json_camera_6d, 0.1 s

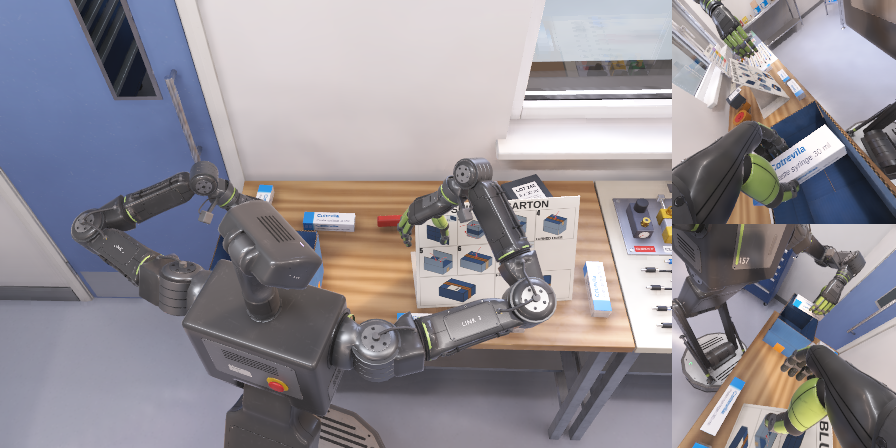R 212 38 1473, 13 69 71, -99 1 17, 64, tips 15 7 125, 21 86 125, 4 86 125, -12 86 122, -28 89 109. L -202 38 1593, 2 67 74, -100 -3 5, 38, tips 15 -19 124, 21 -73 126, 4 -72 126, -12 -72 122, -28 -69 109. Base. Camera 2331, -7 -61 -79
{"right": {"position": [0.212, 0.038, 1.473], "rotation": [-0.108, 0.723, -0.683, -0.986, 0.010, 0.167], "gripper": 0.064, "thumb": [0.015, 0.007, 0.125], "index": [0.021, 0.086, 0.125], "middle": [0.004, 0.086, 0.125], "ring": [-0.012, 0.086, 0.122], "little": [-0.028, 0.089, 0.109]}, "left": {"position": [-0.202, 0.038, 1.593], "rotation": [-0.056, 0.740, -0.670, -0.998, -0.028, 0.053], "gripper": 0.038, "thumb": [0.015, -0.019, 0.124], "index": [0.021, -0.073, 0.126], "middle": [0.004, -0.072, 0.126], "ring": [-0.012, -0.072, 0.122], "little": [-0.028, -0.069, 0.109]}, "base": [0.000, 0.000, 0.000]}

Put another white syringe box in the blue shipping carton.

{"right": {"position": [0.211, 0.038, 1.473], "rotation": [-0.108, 0.723, -0.683, -0.986, 0.011, 0.167], "gripper": 0.064, "thumb": [0.015, 0.007, 0.125], "index": [0.021, 0.086, 0.125], "middle": [0.004, 0.086, 0.125], "ring": [-0.012, 0.086, 0.122], "little": [-0.027, 0.088, 0.109]}, "left": {"position": [-0.215, 0.043, 1.591], "rotation": [-0.100, 0.734, -0.672, -0.995, -0.065, 0.077], "gripper": 0.024, "thumb": [0.015, -0.039, 0.119], "index": [0.021, -0.061, 0.123], "middle": [0.004, -0.066, 0.124], "ring": [-0.012, -0.069, 0.121], "little": [-0.028, -0.069, 0.109]}, "base": [0.000, 0.000, 0.000]}
